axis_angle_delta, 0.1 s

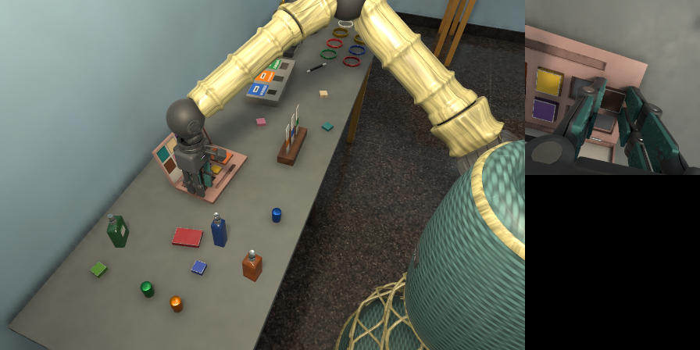R 764 -63 30, -1 -1 -100, 15 99 -1, 28. Camera 395 515 795, 21 -64 -74, -95 -31 0

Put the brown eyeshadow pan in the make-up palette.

position: 0.0 0.0 0.1; rotation: -0.92 -0.36 -0.14 0.1; gripper: 4.3
